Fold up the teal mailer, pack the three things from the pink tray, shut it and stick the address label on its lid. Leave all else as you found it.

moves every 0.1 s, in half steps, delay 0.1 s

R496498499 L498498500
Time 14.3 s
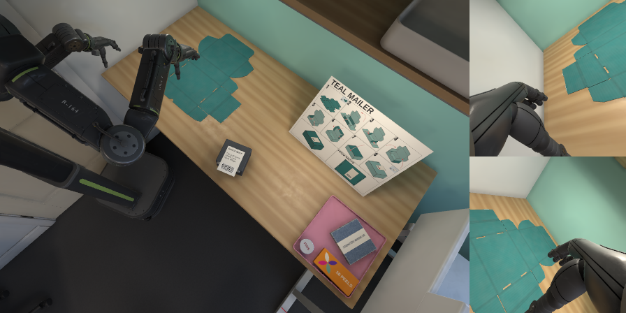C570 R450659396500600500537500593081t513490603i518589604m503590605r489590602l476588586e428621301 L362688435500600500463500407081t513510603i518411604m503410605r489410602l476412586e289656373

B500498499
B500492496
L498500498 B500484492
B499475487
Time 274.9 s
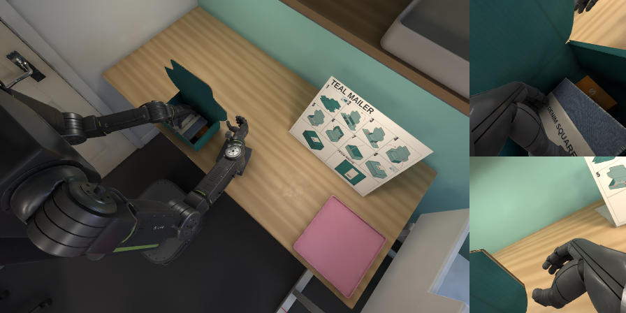C570 R494704367449536578586513550032t513517604i517561605m503562605r490562602l477563592e456665262 L443720375501600502431502428077t512507604i518417606m503418605r490417602l477418589e354668336

R453504487500492500500t500497500i500503500m500503500r500503500l500503500
R461502478500488500500t501494500i500504500m500503500r500504500l500504500
R464502485500486500500i500502500r500502500l500502500 Lt503492502m500497502
R467500493500484500500t503487500i500505500m500504500r500505500l500504500 Lm500496502
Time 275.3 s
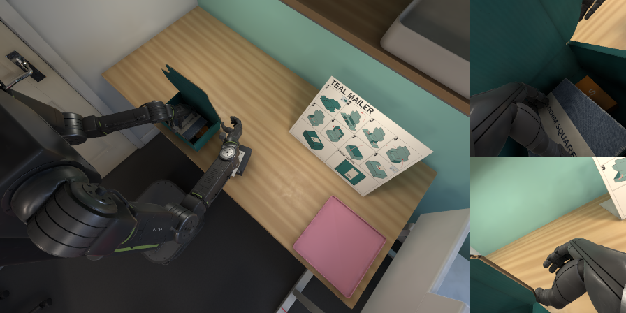C570 R488705365446535577584513553033t511519604i517565605m503565605r489566602l477567592e454665260 L443720375501600502431502428076t511506604i518417606m503418605r490417602l477418589e354668336

R468498500500484500500t503488501i500501500m500501500r500501500l500501500
R465494505500482500500t503483500i500506500m500506500r500506500l500505500 Lt504492501
R462490511500482500500t503486500i500502500m500502500r500501500l500502500
R455482522498478500500t503482500i500505500m500505500r500505500l500503500 Lt502494501i500502500m500499500
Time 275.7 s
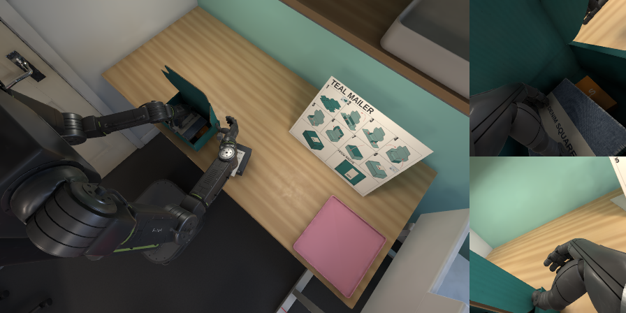C570 R483705365440535572579513560045t512512604i518569605m503569605r489570602l477572592e454665259 L443720374501600502431502428076t512505604i518417606m503417606r490417602l477418589e354668336

R451476532498476500500t503487500i500501500m500501500r500501500 Lt501489502i500505501m500502500
R454470538500480500500t502491500 Lt501486502i500506501m500503500
R462468539500488500500t500499500i500497500m500497500r500497500l500498500 Lt501489502i500503501
R471470534500494500500t499506500l500497500 Lt501492501i500499500m500502500
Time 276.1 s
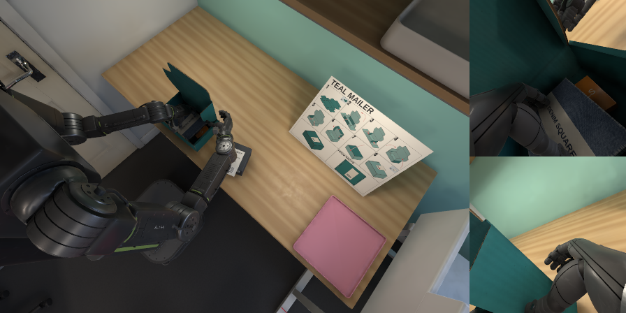C570 R475701369432535564571513569060t513498604i518571605m503571605r489572602l477573592e456665261 L443720374501600502431502428074t512505604i518422606m503417605r490417602l477418589e354668336

R480474529t500510500i500495500m500495500r500495500l500497500 Lt501493501m500501500
R487482524500498500500t501514500l500497499 Lt501494501i500498499
R491488521t502506501i500496500m500498500r500494500l500495500 Lt501495501
R494492515t502512500i500493500m500496500r500496500 Li500498499
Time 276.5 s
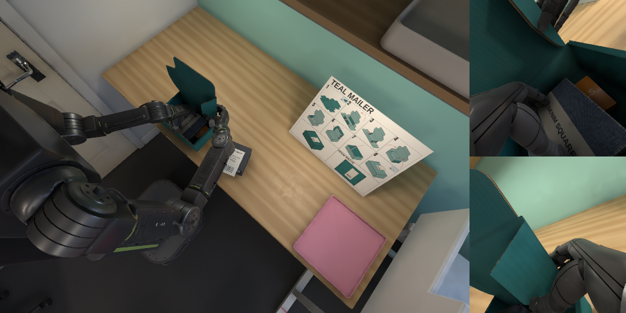C570 R472697374430535562570513571046t511508604i517566605m503566605r489567602l477569592e456664264 L443720374501600501431502428074t511506604i518421606m503417605r490417602l477418589e354668336

R494494511t502506500i500495500r500494500l499493500 Lt501496501i500498500
R495496509t502506500i500495500m500496500r500494500l500493500 Li500498500m500500501
R495496509t502506500i500495500m500495500r500493500l500493500 Lt501496501
R495498509t502507499i500495499r500498499l501500500
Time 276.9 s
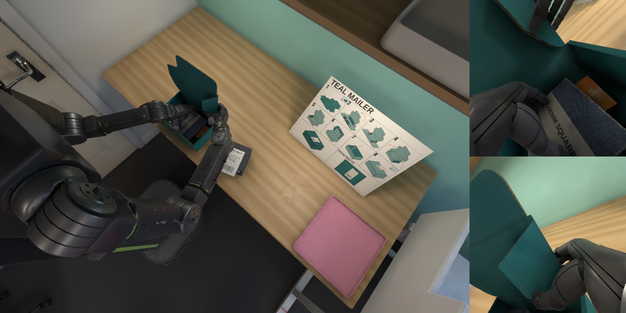C570 R471696376430535562569513571036t511513604i517560605m503562605r489561603l477562592e456664265 L443720375501600501431502428076t511506604i518419606m503418604r490417602l477418589e355668336

R495498507t502509499i500494499m500495500r500498499l500499500 Lt501496501
R495498505t502510498i500494499m500495499r500497499
R495498505t502510498i500494499r500498500l500501500
R495498505t501511498i500493499m500495499l500499500 Li500499500
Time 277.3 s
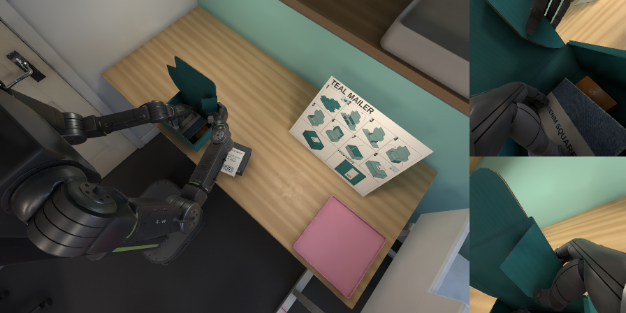C570 R471696377430535562569513571025t512518604i517555605m503557605r489558602l477560592e456664266 L443720375501600502431502428076t512507604i518418606m503418605r490417602l477418589e355668336

Rt501510498i500493498m500495499r500498500 Lt501497501
Rt501509498i500493498m500495499l500499500
Rt501508499i500493499m500495500
R498498502r500499500
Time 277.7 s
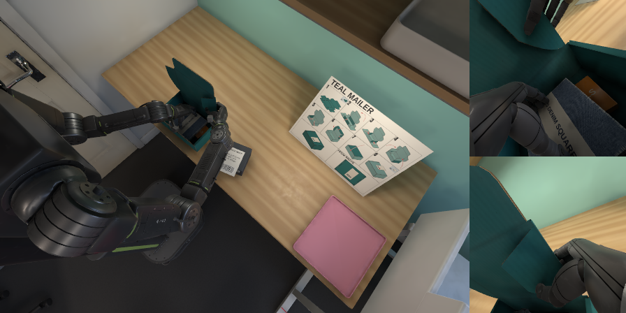C570 R470696377430535562569513571014t512525603i518550604m503553604r489556602l477560592e456664266 L443720375501600502431502428076t512507604i518417606m503418605r490417602l477418589e355668336

Rt501507499m500496499
Rt501508499i500494499m501495499r500499500 Lt501496501
R500500502t501508498m501495499
R500500502i500494498m500495499
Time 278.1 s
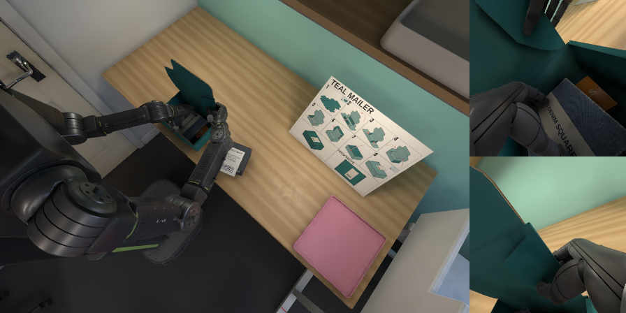C570 R470696377430535562569513571008t512528603i518547604m503550604r489555602l477560592e456664266 L443720375501600502431502428076t512507604i518417606m503418605r490417602l477418589e355668336

Rt500508498i499494499m500495499r500499500
Li500501500
hold
R498500502t501509497i500494498m500495498r500499500
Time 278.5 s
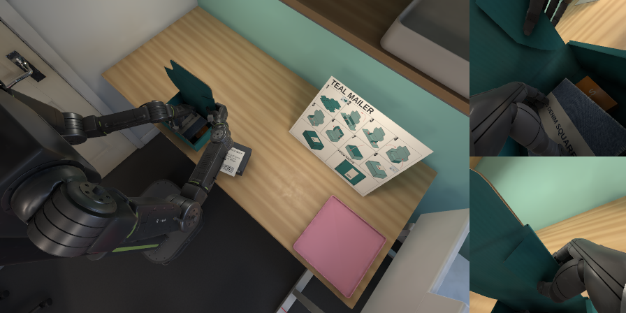C570 R471696377430535562569513571005t512529603i517545605m504547605r489554602l477560592e456664267 L443720375501600502431502428076t512507604i518418606m503418605r490417602l477418589e355668336

R498500502t501510497m500494498
hold
Rr500499500
Li500499500
hold
Rt500508498i500496499m500496499
R498500500t500503499i500499499m500499499
Rt500499500i500501500m500501500r500501500 Li500501500
R498500498t500499500r500502500l500502500
R500500498r500501500l500501500
R501500496r500501500l500502500
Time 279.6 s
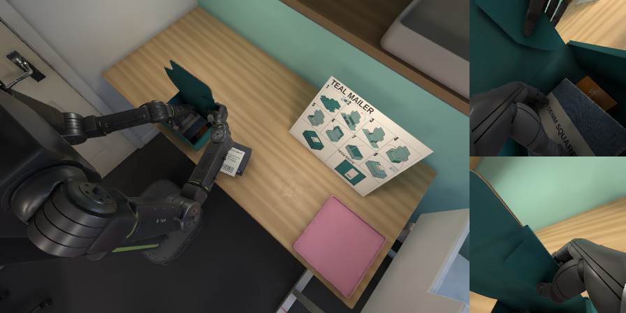C570 R471696377430535562569513571008t512526604i518546605m503548605r489553602l477560592e456664267 L443720375501600502431502428076t512507604i518418606m503418605r490417602l477418589e355668336

Rt500499500i500502500m500502500r500503500l500503500
R503500496t501493500i500512500m500511500r500508500l500507500
R503498496t501497500i500509500m500507499r500502500l500501500
R503498494t501492500i500511500m500509500r500505500l500505500
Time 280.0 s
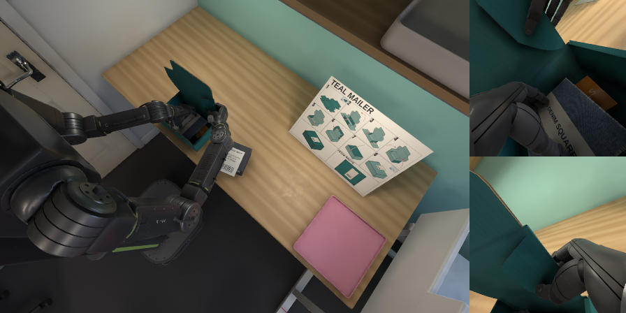C570 R471696377430535562569513571015t511523604i518549605m503552605r489557602l477564592e456664266 L443720375501600502431502428076t512506604i518418606m503418605r490417602l477418589e355668336

R503500496t502495500i500504500m500502500r500501500l500501500 Li500499500
R503500494t502488499i500507500m500507500r500508500l500508500
R503502494t502492500i500504500m500503500r500504500l500503500
R503500492t502488499i500508500m500507500r500507500l500506499
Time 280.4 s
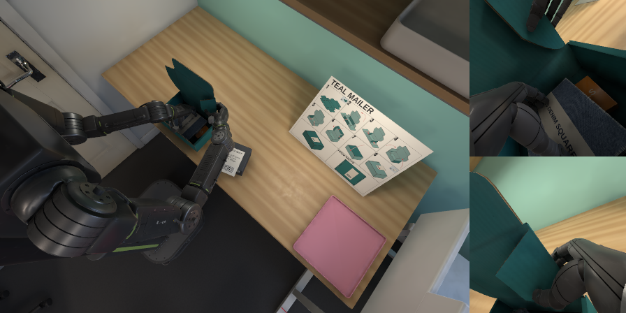C570 R472696376430535562569513571032t512515604i518559605m503559605r489561602l477569592e457664265 L443720375501600502431502428076t512506604i518417606m503418605r490417602l477418589e355668336

R505502491t501491500m500505500 Li500501500
R510500485t501491499i500506500m500507500r500505500l500504499 Lt501495501
R517500478t500493500i500506500m500506500r500504500l500503500
R531498466t500494500i500505500m500505500r500504500 Lt501496501
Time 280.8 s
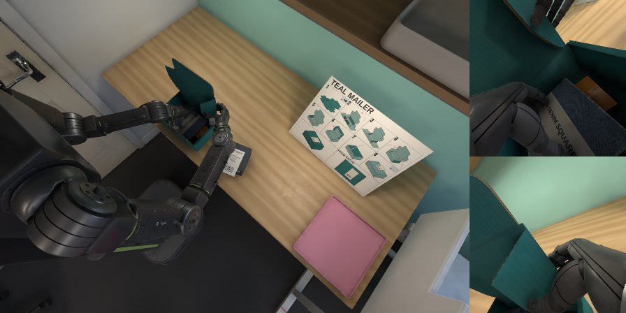C570 R473696374430535562569513571052t514502604i518567605m503567605r489568602l477574591e457664264 L443720375501600502431502428076t512506604i518418606m503418605r490417602l477418589e355668336

R541498455t500498501l500500501
R534498462t499504501l500498501
Rt499507501
Rt499508500l500501500
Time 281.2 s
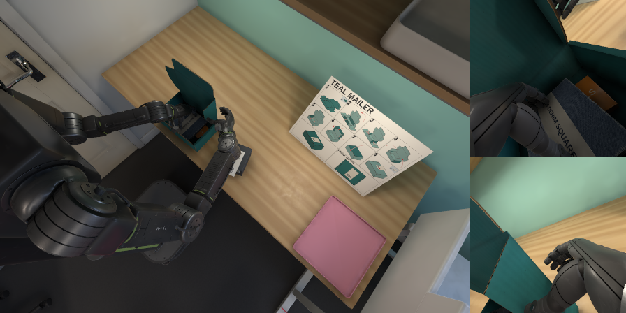C570 R478695368430535562570513571061t513498604i518572605m503571605r489572602l477575592e459664259 L443720375501600502431502428076t512506604i518418606m503418605r490417602l477418589e355668336

Lt501497501
R500500502
Rt500501500
R501500494500502500500 L494508499
R505496462503506496500 L494484499t501495501e487496522
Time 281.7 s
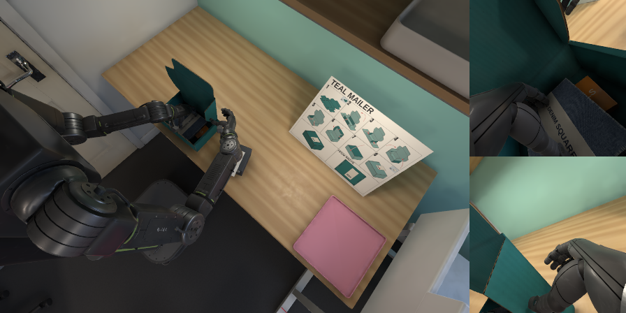C570 R479695367430535562569513571053t512506604i518572605m503572605r489572602l477575592e459663259 L443720375501600502431502428076t512506604i518418606m503418605r490417602l477418589e355668336

R508494426505510493500 L490456499498500500500t501494501i500501500m500500501e473492547
R504492398508514487500 L477422495495496495500t501493501i500502500m500501500e456490552
R492490386508512485500 L457404492487494490500t500502499i500499500m500499500e440490536
R469490393505508478500 L436406497480488483500t500504499m500499500e425492520
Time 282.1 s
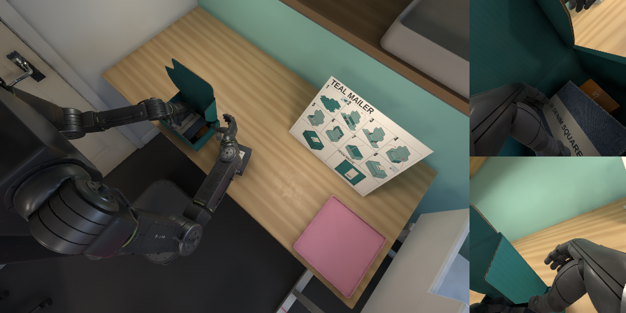C570 R481695358435537566573509567053t513506604i518572605m503572605r489572602l477575592e457664249 L442715375501600501432502427070t513501605i518419606m503418605r490417602l477418589e351667342

R449494406500504474500 L424420510475482478500m500499500
R434498420491502466500 L424442524471478480500i500499500
R429498431485500462500t500497500i500503500m500503500r500503500l500502499 L429458534468476481500
R435496446479500461500t500492500i500509500m500509500r500509500l500506498 L431472543468474483500
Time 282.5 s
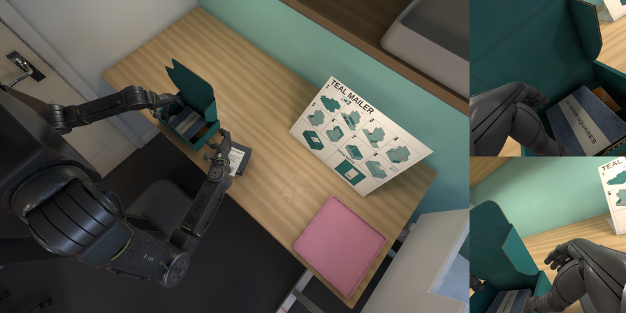C570 R475694342443545569577498564053t513506604i518572605m503572605r489572602l477575592e449662231 L432701375512599489439499421075t512504604i518417606m503417605r490417602l477418589e338666344

R441496461478500458500t500490500i500511500m500511500r500510500l500507497 L433480547468474483500
R444496482476500458500t500492500r500508500 L433486549469474479500
R441498500475500460500l499505498 L433490549471476476500
R439500516477498462500e411514532 L434494551472476470500
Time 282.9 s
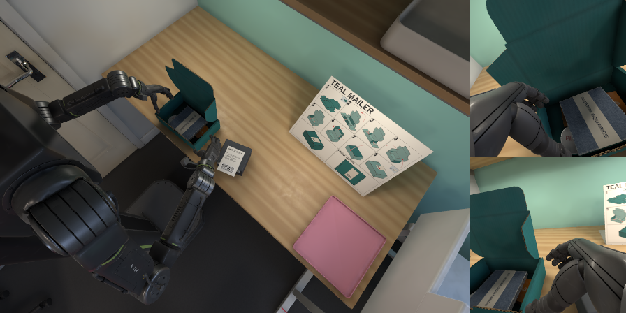C570 R465695334456565562575489565072t512497604i518582605m503582605r489582602l477580590e436661224 L421697382525593474450489414075t513504604i518417606m503417605r490417602l477418589e329664345

R435502529479496465500e430512537 L436496552474478466500
R432504537479492465500e448512539 L440498552477480462500
R429504545478492467500e462512543 L445498549479480463500
R430506551474492466500e470514552 L452498542483482465500
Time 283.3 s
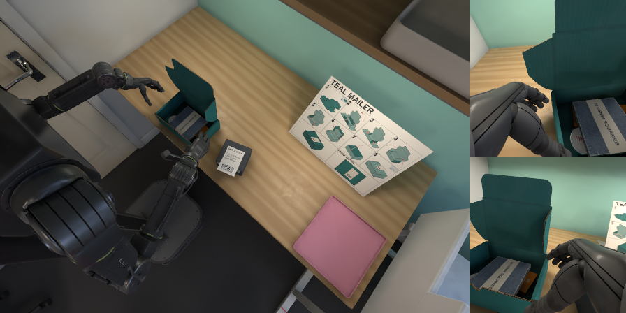C570 R455696338471580552571482569075t512496604i518583605m503583605r489583602l476583588e423664230 L412696391545582464459484410075t513504604i518417606m503417605r490417602l477418589e319660344

R433508561473492464500e481516566 L461500533488486472500t500497500i500503500m500503500r500502500l499503501
R445512577471492464500e498522589 L477500521493492481500t500491500i500508500m500509500r500508500l500508503
R455518591468492465500e518522605 L493502519500496488500t500488500i500511500m500512500r500511500l500512503
R470522597470494468500e538520616 L521512539508504487500t500489500i500510500m500512500r500511500l500512501
